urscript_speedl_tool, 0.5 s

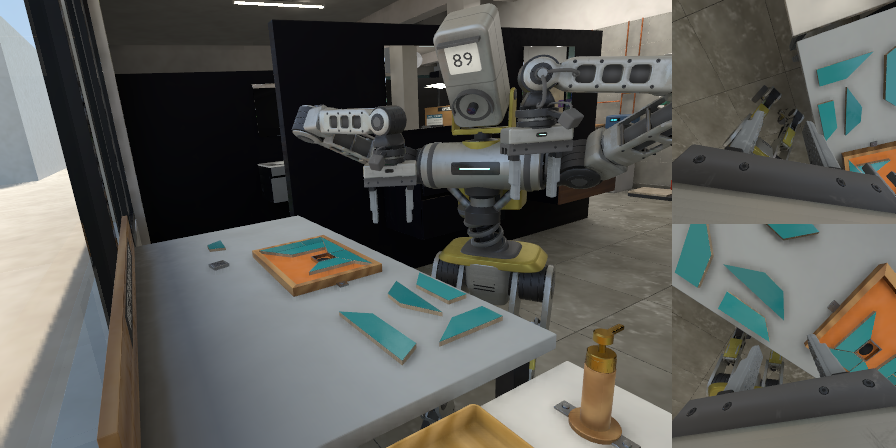R 109 218 856, 0 100 1, -98 0 21, 64. L 361 160 735, 0 100 0, -100 0 5, 55. Base. Camera 386, -2 25 97, 100 8 0

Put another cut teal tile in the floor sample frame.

speedl(in_tool([0.146, -0.058, 0.203, -0.01, 0.01, -1.03]), a=5) # right
rq_move(108) # right
speedl(in_tool([0.000, 0.000, 0.000, 0.00, 0.00, 0.00]), a=5) # left
rq_move(127) # left
set_base([0.000, 0.000, 0.000])
